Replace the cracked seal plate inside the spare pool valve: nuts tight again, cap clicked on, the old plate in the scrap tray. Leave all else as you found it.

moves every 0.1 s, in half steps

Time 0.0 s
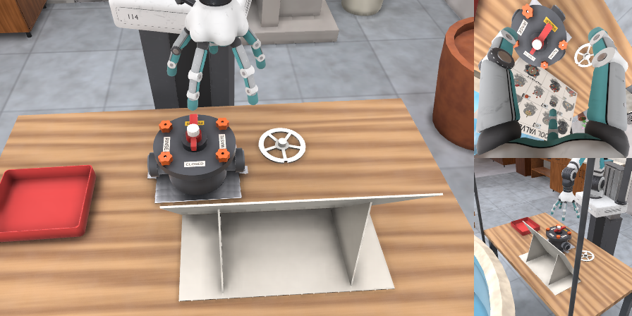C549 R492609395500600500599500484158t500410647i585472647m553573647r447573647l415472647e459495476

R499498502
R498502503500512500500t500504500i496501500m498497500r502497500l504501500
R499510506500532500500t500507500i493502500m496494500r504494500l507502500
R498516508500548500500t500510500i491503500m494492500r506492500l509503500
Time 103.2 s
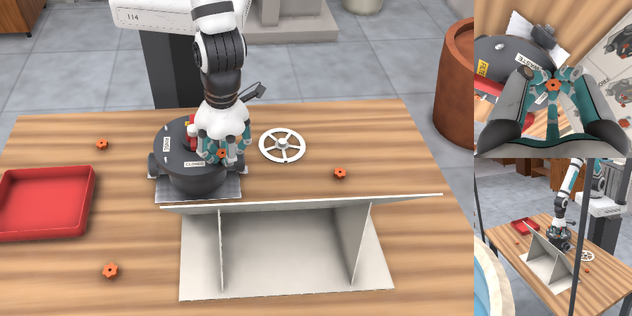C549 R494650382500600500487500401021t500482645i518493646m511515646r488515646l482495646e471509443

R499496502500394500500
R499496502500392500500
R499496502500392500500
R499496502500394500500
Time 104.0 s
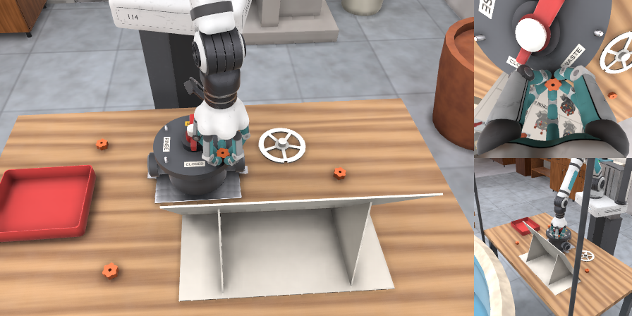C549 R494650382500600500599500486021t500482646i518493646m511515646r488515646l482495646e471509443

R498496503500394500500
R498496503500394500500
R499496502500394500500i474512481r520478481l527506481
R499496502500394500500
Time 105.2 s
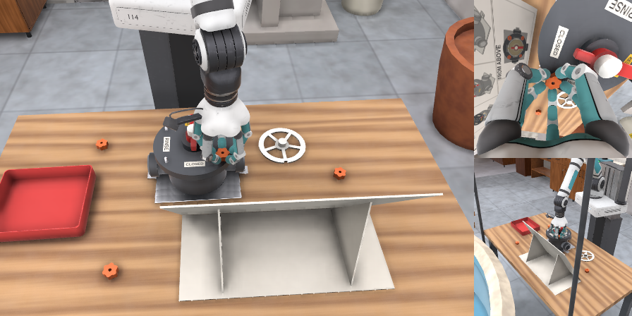C549 R494648381500600500558500581029t500478645i521492646m513517646r486517646l479494646e471509444

R498496503498598499500i506500500m504506500r498505500l494498500
R498498503500604500500t500497501i503500501m502504501l496499501
R499500502501606498500m501501500
R499498502500606500500
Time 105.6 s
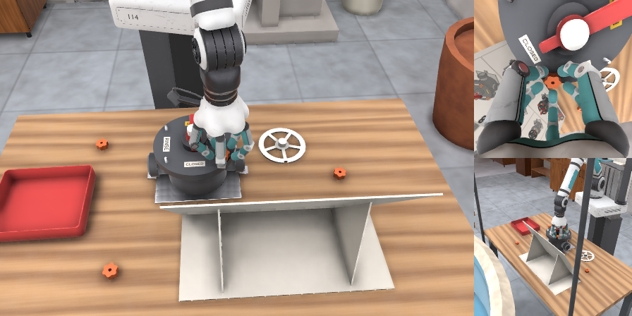C549 R494648382500600500598500518038t500473646i525492647m516522647r484522646l474492647e470508444

R496498502500606500500
R499498502500606500500
R499498502500606500500
R499498502500606500500
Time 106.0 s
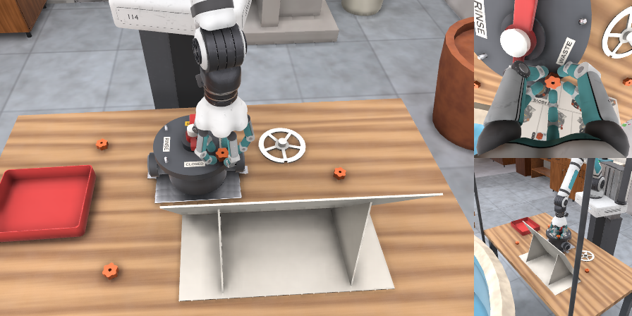C549 R494648382500600500583500444038t500473646i525492647m516522646r484522646l474492647e471508444

R498498503500606500500
R498498503498606499500
R499498502498606499500
R497498501501606498500
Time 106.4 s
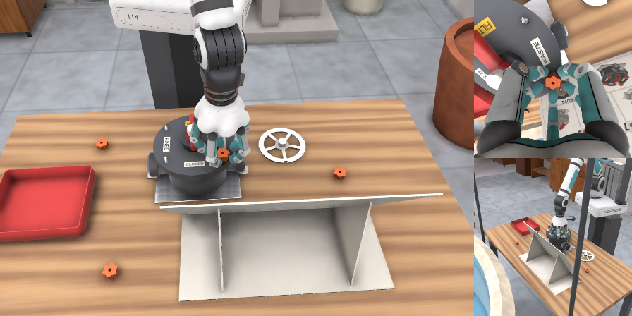C549 R494648382500600500519500402038t500473646i525492647m516522646r484522646l474492647e470508444

R497498501501606498500
R499498502500606500500
R498498503500606500500
R498498503500606500500
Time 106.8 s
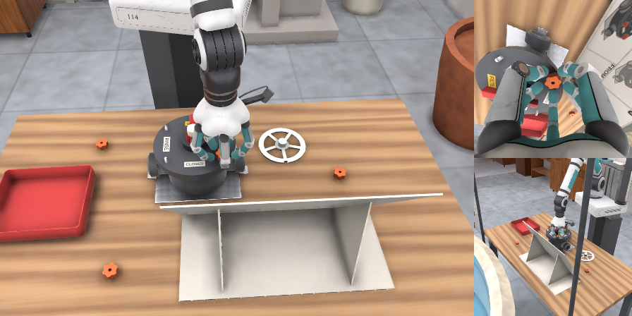C549 R494648382500600500445500417038t500473646i525492647m516522646r484522646l474492647e470508444

R498498503498606499500
R499498502498606499500
R499498502500606500500
R497498501500606500500
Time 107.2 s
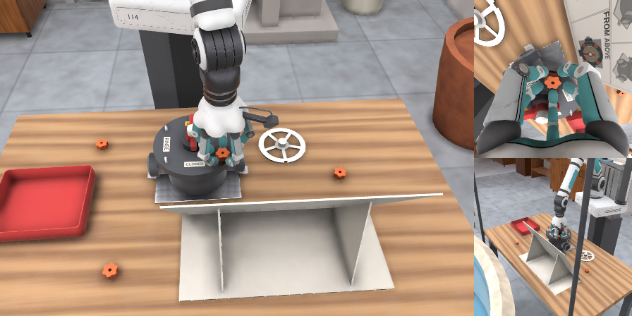C549 R494648382500600500402500480038t500473646i525492647m516522646r484522646l474492647e470508444

R499500502500606500500
R498502503500602500500t500502500i497501499m499499500r501499500l502500500
R498504503500586500500t500505500i494502499m497496500r503496500l506501500
R499502502498564499500t500508500i491503500m495493500r505494500l509502500
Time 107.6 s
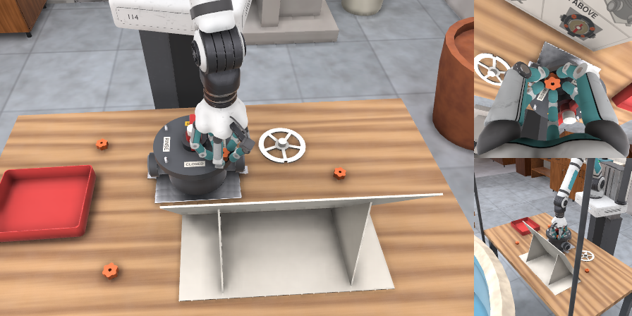C549 R494649382500600500411500546032t500477646i522493646m515520647r486520646l477492647e471509444

R499500502498534499500t500505500i496502500m494492500r506492500l505502500
Rt500505500i495502500m497496500r503496500l505502500
Rt500501500i498501499m499499499r500499500l503501499
R499500502500500500500t500509495i486505492m492490492r507490493l515504492
Rt500517490i476508484m486481485r513481485l525507484
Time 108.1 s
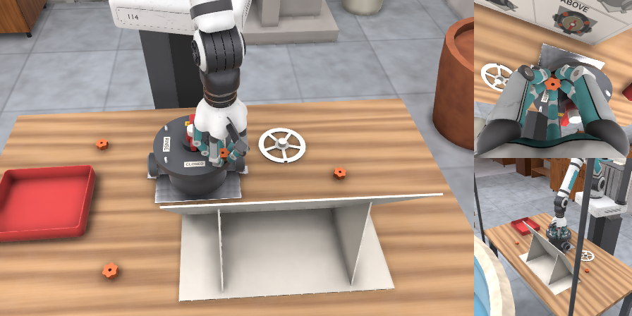C549 R494649381500600500416500554024t500480647i519494647m512516647r488516647l480494647e471509444

Rt500521487i470510479m482476480r517476480l530509479
R496498502500494500500i471509480m483477481r516477481
R496496502500472500500i472508481m483478482r516478482l529508480
R498496503500446500500l529507480
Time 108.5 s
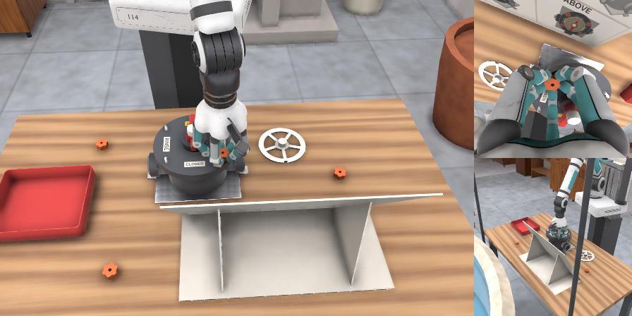C549 R494649381500600500412500547021t500482646i518495646m511514646r488515646l481495646e471509444

R498496503500420500500r517479482
R498496503500404500500
R498496503500396500500
R498496503500394500500
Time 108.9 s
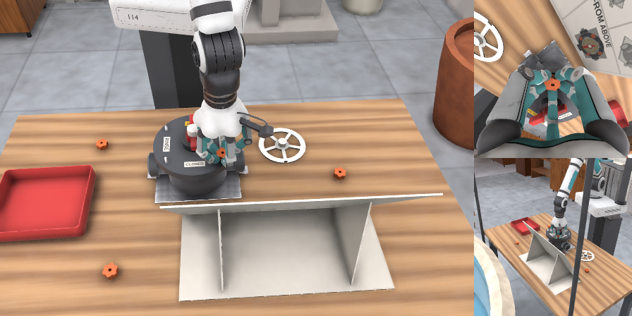C549 R494649381500600500401500483021t500482646i518495646m511514646r489515646l481495646e471509444

R498496503499394502500
R498496503499394502500i472506481r517479482
R496496502500394500500
R496496502500394500500
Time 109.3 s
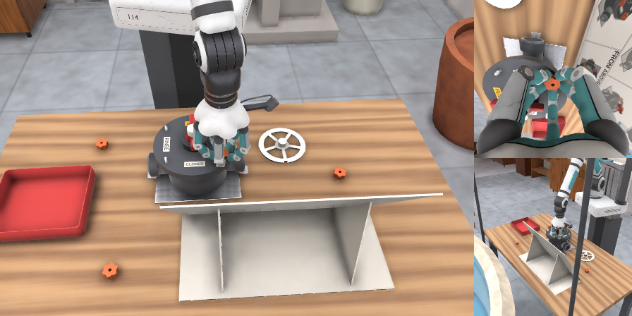C549 R494649381500600500442500419021t500482646i518495646m511514646r489515646l481495646e471509444

R496496502500392500500
R496496502500392500500
R496496502500394500500i471506481m483479482r517479482l529506481
R496496502499394502500
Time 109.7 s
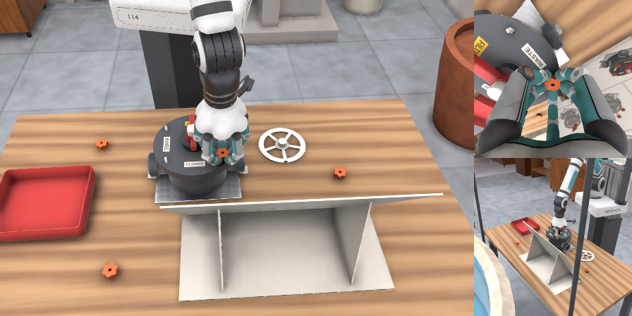C549 R494649382500600500516500401021t500482646i518495646m511514646r489515646l481495646e471509444

R496496502499394502500
R496496502500394500500
R496496502500394500500
R496496502500394500500
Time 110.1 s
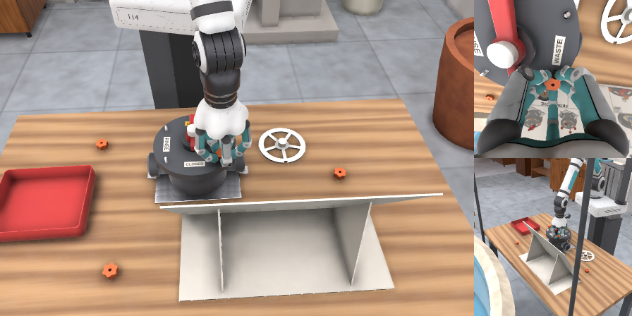C549 R494649382500600500581500441021t500482646i518495646m511514646r489515646l481495646e471509444

R497496501500394500500
R497496501500394500500
R496496502498394499500
R497496501498394499500i471505481m482479482r518480482l530505480
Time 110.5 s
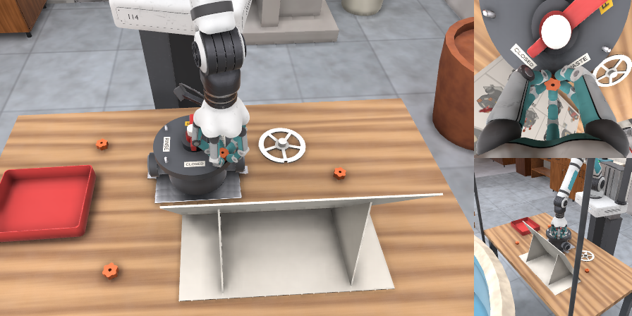C549 R494649382500600500599500515021t500482646i518495646m511514646r489515646l481495646e471509444

R497496501500394500500
R497496501500392500500
R497496501498398499500
R499492502498414499500
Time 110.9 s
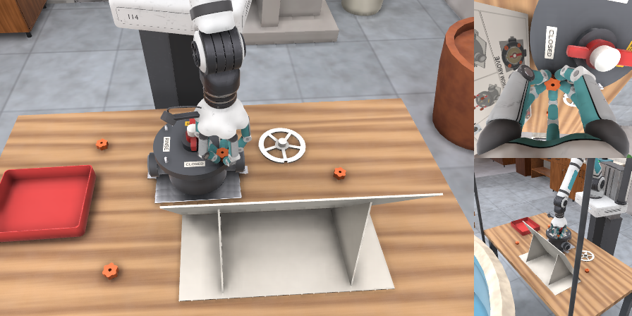C549 R494649382500600500560500580021t500482646i518494646m511514646r489515645l481494646e470509444

R499490502500436500500
R499492502500464500500
hold
R498498503
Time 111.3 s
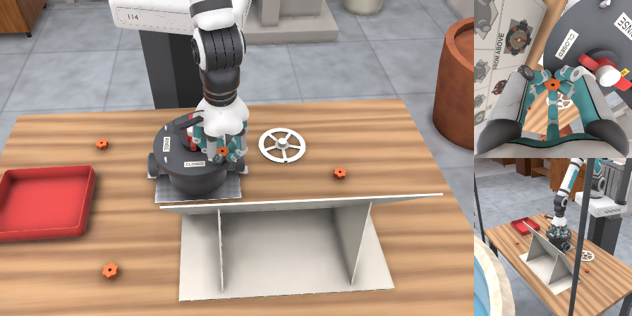C549 R494648381500600500534500594021t500482646i518494646m511514646r489515645l481494646e470508444

hold
R498494503
R499480502
R505470503
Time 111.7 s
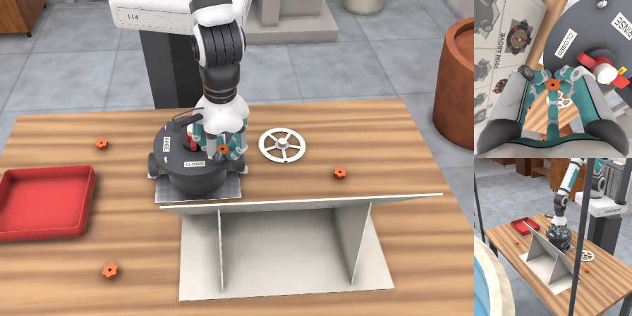C549 R494646382500600500534500594021t500482646i518494646m511514646r489515645l481494646e470508445

R523470505
R549478504
R582494508
R607506509i471504481m482480483l530504481
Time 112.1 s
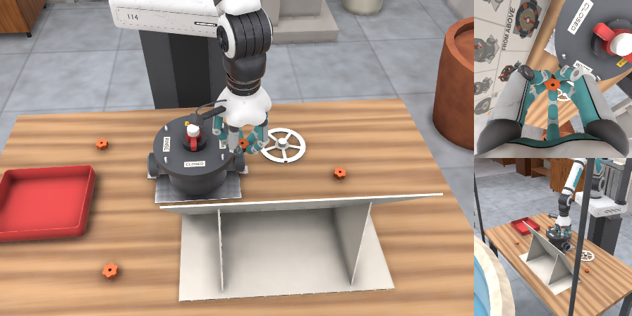C549 R507643382500600500534500594021t500482646i518494646m511514646r489515645l481494646e473507447

R620514510
R622520511
R620526510
R620528510
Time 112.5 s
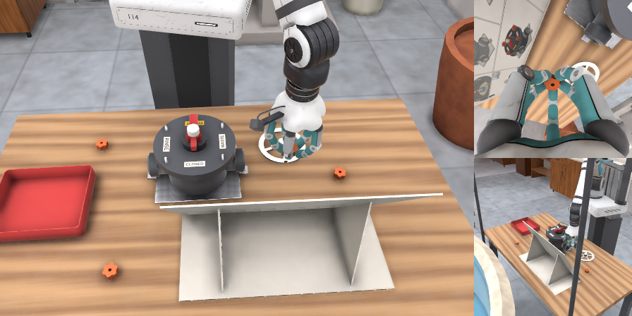C549 R534648384499600500534500594021t500481646i518494646m511514646r489515645l482494647e487514444

R620532510
R620534510
R618536510
R618538510
